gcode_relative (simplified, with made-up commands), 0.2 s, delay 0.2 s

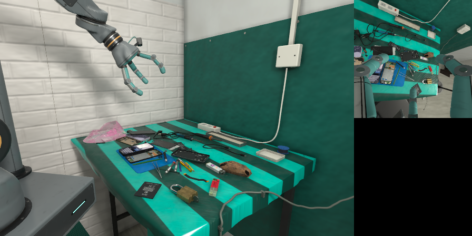R 283 406 1060, 58 32 -75, 51 -86 2, 109, tips 0 -65 147, 53 31 147, -53 31 147. Camera 497 -234 1077, -17 96 -22, 99 17 -1

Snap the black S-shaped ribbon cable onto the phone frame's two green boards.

G91 G1 X32.0 Y-13.2 Z-29.9 A1.8 B3.8 C-3.9 S79.0
M100 (thumb) 0.0 5.3 0.0
M100 (index) -5.7 -3.6 -2.0
M100 (middle) 5.7 -3.6 -2.0
